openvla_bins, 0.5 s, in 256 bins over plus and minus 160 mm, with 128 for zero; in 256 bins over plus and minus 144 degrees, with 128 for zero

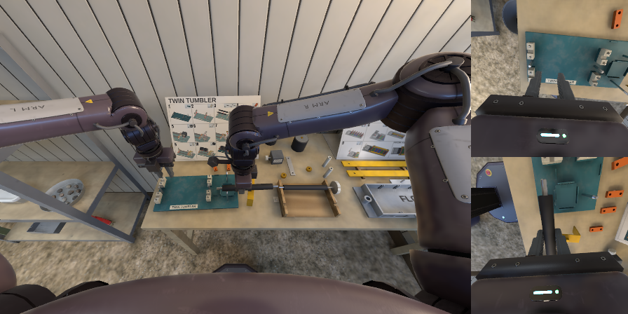R 21 108 560, 0 64 77, -4 -77 64, 21. L -258 63 582, 0 64 77, 100 -3 3, 30. Base. Head 0 50. Camera 625, 0 -64 -77

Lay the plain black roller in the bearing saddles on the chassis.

111 125 128 128 127 128 0 128 128 128 128 128 128 70 128 128 128 128 128
